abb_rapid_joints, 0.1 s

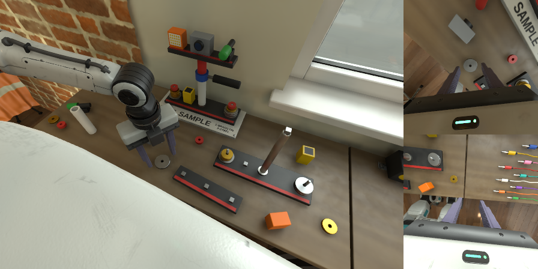R joints 100 78 -90 135 -81 96 -123, 310 -300 168, 0 0 -100, 0 -100 0, 53. L joints 95 68 -114 134 77 -75 127, 313 265 39, 0 0 -100, 87 -50 0, 65. Torso joints 313. Base. Head 28 54. Camera 135 34 513, 52 28 -81, 47 -88 0
T_ROB_R: MoveAbsJ [100.1,78.1,-89.5,135.0,-81.1,95.8,-122.8], vmax, fine, tool0;
T_ROB_R: g_MoveTo 52.8;
T_ROB_L: MoveAbsJ [94.5,68.5,-113.7,133.9,77.4,-74.7,127.0], vmax, fine, tool0;
T_ROB_L: g_MoveTo 65.1;
Set_torso [313.4];
Set_base [0.0,0.0,0.0];
Set_head [27.9,54.0];

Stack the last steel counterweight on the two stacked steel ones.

T_ROB_L: MoveAbsJ [92.7,68.1,-114.5,133.3,75.3,-73.3,127.4], vmax, fine, tool0;
